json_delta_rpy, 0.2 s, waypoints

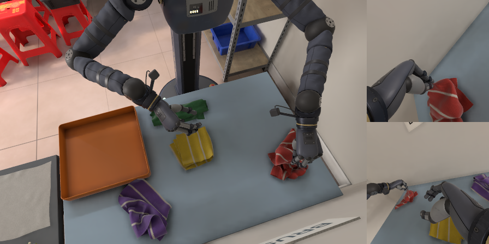R 513 -151 207, 7 86 -50, 100 -8 0, 35, tips 15 22 125, 24 72 125, 6 72 125, -10 40 66, -21 39 60. L 729 158 97, 29 0 -96, -90 33 -27, 0, tips 15 -39 125, 23 -47 125, 5 -47 126, -10 -43 56, -22 -42 50. Base. Camera 829 -262 847, -44 10 -89, 28 96 -3

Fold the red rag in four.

{"right": {"position": {"x": 0.6, "y": 0.3, "z": -1.1}, "thumb": {"thumb_x": 0.2, "thumb_y": 0.1, "thumb_z": 0.0}, "ring": {"ring_x": 0.0, "ring_y": -0.1, "ring_z": 0.0}, "little": {"little_x": 0.6, "little_y": 0.1, "little_z": -0.6}}, "left": {"position": {"x": -9.4, "y": -3.5, "z": 22.0}, "rotation": {"roll": -1.7, "pitch": -4.7, "yaw": 3.8}, "grip": 0.01, "thumb": {"thumb_x": 1.6, "thumb_y": -19.6, "thumb_z": -7.7}, "index": {"index_x": -1.5, "index_y": 4.9, "index_z": -2.2}, "middle": {"middle_x": 0.5, "middle_y": 7.1, "middle_z": -4.6}, "ring": {"ring_x": -0.5, "ring_y": 1.5, "ring_z": 0.5}, "little": {"little_x": 0.4, "little_y": 0.0, "little_z": -0.1}}}
